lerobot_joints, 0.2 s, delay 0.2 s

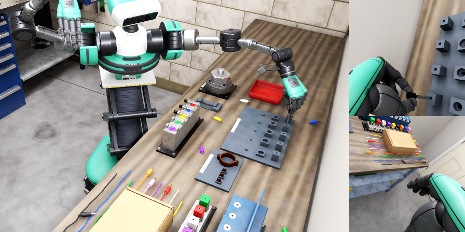R joints 153 58 -80 99 -81 109 -138, 429 -253 1239, 0 0 -100, 100 0 0, 96, tips 15 -12 123, 21 106 124, 4 106 125, -13 107 122, -28 104 102. L joints 126 56 -103 49 88 -63 -8, 676 548 998, -1 22 -98, -100 -5 0, 1, tips 15 -34 124, 16 -57 125, 7 -44 68, -10 -40 60, -21 -40 55. Torso joints 153. Base. Camera 1647 -268 1744, -78 26 -57, 27 96 7
{"right_j1.pos": 152.8, "right_j2.pos": 58.4, "right_j3.pos": -79.7, "right_j4.pos": 98.7, "right_j5.pos": -80.5, "right_j6.pos": 108.9, "right_j7.pos": -137.6, "right_grip.pos": 100, "right_thumb_x.pos": 15.0, "right_thumb_y.pos": -12.1, "right_thumb_z.pos": 123.1, "right_index_x.pos": 21.1, "right_index_y.pos": 105.7, "right_index_z.pos": 124.2, "right_middle_x.pos": 4.0, "right_middle_y.pos": 106.3, "right_middle_z.pos": 125.3, "right_ring_x.pos": -12.5, "right_ring_y.pos": 106.7, "right_ring_z.pos": 121.6, "right_little_x.pos": -28.1, "right_little_y.pos": 104.4, "right_little_z.pos": 102.2, "left_j1.pos": 126.0, "left_j2.pos": 55.6, "left_j3.pos": -103.5, "left_j4.pos": 49.2, "left_j5.pos": 88.0, "left_j6.pos": -63.5, "left_j7.pos": -7.5, "left_grip.pos": 2, "left_thumb_x.pos": 15.1, "left_thumb_y.pos": -34.0, "left_thumb_z.pos": 124.0, "left_index_x.pos": 15.9, "left_index_y.pos": -57.1, "left_index_z.pos": 125.3, "left_middle_x.pos": 6.5, "left_middle_y.pos": -43.8, "left_middle_z.pos": 68.1, "left_ring_x.pos": -9.8, "left_ring_y.pos": -39.9, "left_ring_z.pos": 60.1, "left_little_x.pos": -21.0, "left_little_y.pos": -39.5, "left_little_z.pos": 54.7, "t1.pos": 153.1, "forward.pos": 0.0, "left.pos": 0.0, "turn_left.pos": 0.0}

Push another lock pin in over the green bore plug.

{"right_j1.pos": 152.7, "right_j2.pos": 58.5, "right_j3.pos": -79.8, "right_j4.pos": 98.8, "right_j5.pos": -80.5, "right_j6.pos": 108.8, "right_j7.pos": -137.6, "right_grip.pos": 100, "right_thumb_x.pos": 14.9, "right_thumb_y.pos": -12.0, "right_thumb_z.pos": 123.1, "right_index_x.pos": 21.1, "right_index_y.pos": 105.6, "right_index_z.pos": 124.2, "right_middle_x.pos": 3.9, "right_middle_y.pos": 106.3, "right_middle_z.pos": 125.3, "right_ring_x.pos": -12.6, "right_ring_y.pos": 106.7, "right_ring_z.pos": 121.6, "right_little_x.pos": -28.2, "right_little_y.pos": 104.3, "right_little_z.pos": 102.2, "left_j1.pos": 132.8, "left_j2.pos": 59.6, "left_j3.pos": -108.0, "left_j4.pos": 72.5, "left_j5.pos": 76.2, "left_j6.pos": -66.2, "left_j7.pos": 0.6, "left_grip.pos": 0, "left_thumb_x.pos": 15.9, "left_thumb_y.pos": -44.3, "left_thumb_z.pos": 120.8, "left_index_x.pos": 17.7, "left_index_y.pos": -46.0, "left_index_z.pos": 121.5, "left_middle_x.pos": 6.6, "left_middle_y.pos": -43.9, "left_middle_z.pos": 64.0, "left_ring_x.pos": -9.8, "left_ring_y.pos": -40.5, "left_ring_z.pos": 57.5, "left_little_x.pos": -21.2, "left_little_y.pos": -40.5, "left_little_z.pos": 52.3, "t1.pos": 153.8, "forward.pos": 0.1, "left.pos": 0.0, "turn_left.pos": 0.0}
